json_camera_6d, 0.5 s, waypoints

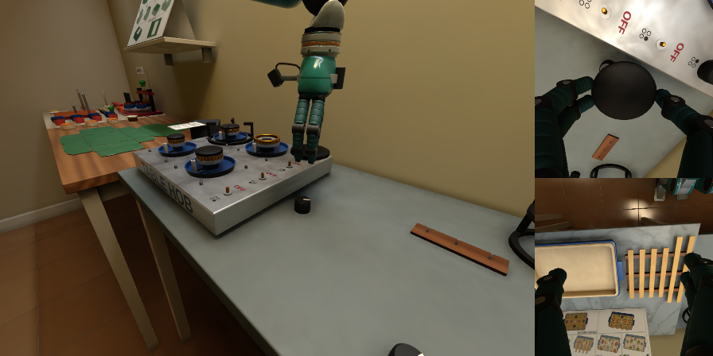R 399 106 -291, 0 90 44, -71 -31 63, 126, tips 0 -75 146, 12 74 147, -12 74 147. L 80 -58 396, -1 90 44, 37 -40 84, 66, tips 0 43 146, 12 -41 147, -12 -41 147. Base. Head 45 26. Camera 242, 0 -90 -44
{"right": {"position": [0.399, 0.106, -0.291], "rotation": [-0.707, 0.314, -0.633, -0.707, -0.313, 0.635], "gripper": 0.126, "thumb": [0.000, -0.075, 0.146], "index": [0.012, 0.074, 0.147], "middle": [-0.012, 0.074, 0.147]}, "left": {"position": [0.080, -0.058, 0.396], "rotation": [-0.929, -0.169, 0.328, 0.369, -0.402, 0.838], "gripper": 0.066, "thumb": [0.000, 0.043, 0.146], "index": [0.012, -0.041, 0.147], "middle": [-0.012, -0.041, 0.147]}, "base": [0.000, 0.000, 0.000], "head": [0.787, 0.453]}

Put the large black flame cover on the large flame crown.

{"right": {"position": [0.398, 0.106, -0.291], "rotation": [-0.707, 0.314, -0.633, -0.707, -0.312, 0.635], "gripper": 0.126, "thumb": [0.000, -0.075, 0.146], "index": [0.012, 0.074, 0.147], "middle": [-0.012, 0.074, 0.147]}, "left": {"position": [0.020, -0.131, 0.510], "rotation": [-0.956, -0.134, 0.261, 0.294, -0.417, 0.860], "gripper": 0.052, "thumb": [0.000, 0.034, 0.145], "index": [0.012, -0.034, 0.146], "middle": [-0.012, -0.032, 0.146]}, "base": [0.000, 0.000, 0.000], "head": [0.784, 0.453]}
